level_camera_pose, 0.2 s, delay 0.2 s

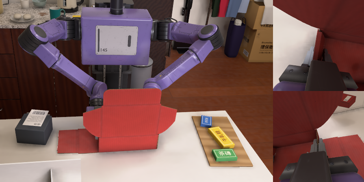R -96 817 1005, 13 55 -82, -99 1 -16, 7. L 126 851 1061, 6 92 -38, -99 0 -16, 32. Base. Camera 873, 4 51 86, 100 -7 0
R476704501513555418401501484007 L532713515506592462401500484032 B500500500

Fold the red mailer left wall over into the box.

R476706501513555418401500484000 L535712515506592462401500485018 B500500499
